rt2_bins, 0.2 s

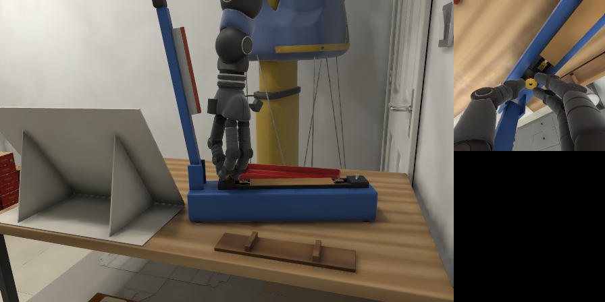R 253 -1003 111, -5 -12 -99, 91 -42 0, 14, tips 0 -19 176, 15 18 178, -15 17 177. Base. Camera 694 -1597 356, -57 78 -27, 81 58 -4

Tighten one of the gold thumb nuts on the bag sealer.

0 129 128 127 128 128 59 255 128 129 128 128 128 128 128 127 128 128 128 128
